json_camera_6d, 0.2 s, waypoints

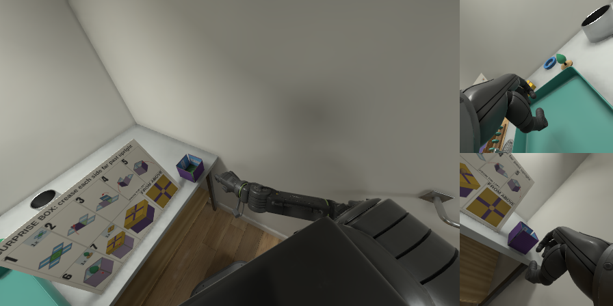R -40 132 643, -36 31 88, -62 -78 2, 11, tips 14 23 90, 14 56 92, 5 36 62, -8 34 56, -18 33 50. L -670 407 386, -25 63 73, 93 38 -1, 12, tips 15 -22 90, 14 -57 92, 5 -36 62, -9 -33 56, -18 -33 50. Base. Head -26 49. Camera 667, 0 -66 -75
{"right": {"position": [-0.040, 0.132, 0.643], "rotation": [-0.691, 0.542, -0.478, -0.624, -0.781, 0.017], "gripper": 0.011, "thumb": [0.014, 0.023, 0.090], "index": [0.014, 0.056, 0.092], "middle": [0.005, 0.036, 0.062], "ring": [-0.008, 0.034, 0.056], "little": [-0.018, 0.033, 0.050]}, "left": {"position": [-0.670, 0.407, 0.386], "rotation": [0.281, -0.679, 0.678, 0.926, 0.377, -0.006], "gripper": 0.012, "thumb": [0.015, -0.022, 0.090], "index": [0.014, -0.057, 0.092], "middle": [0.005, -0.036, 0.062], "ring": [-0.009, -0.033, 0.056], "little": [-0.018, -0.033, 0.050]}, "base": [0.000, 0.000, 0.000], "head": [-0.451, 0.849]}

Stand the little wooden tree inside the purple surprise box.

{"right": {"position": [-0.039, 0.132, 0.643], "rotation": [-0.691, 0.541, -0.479, -0.623, -0.782, 0.017], "gripper": 0.011, "thumb": [0.014, 0.023, 0.090], "index": [0.015, 0.056, 0.091], "middle": [0.005, 0.037, 0.062], "ring": [-0.008, 0.034, 0.056], "little": [-0.018, 0.033, 0.049]}, "left": {"position": [-0.687, 0.406, 0.382], "rotation": [0.248, -0.690, 0.680, 0.944, 0.331, -0.009], "gripper": 0.013, "thumb": [0.015, -0.022, 0.090], "index": [0.014, -0.057, 0.092], "middle": [0.005, -0.037, 0.062], "ring": [-0.009, -0.033, 0.056], "little": [-0.018, -0.033, 0.050]}, "base": [0.000, 0.000, 0.000], "head": [-0.449, 0.848]}
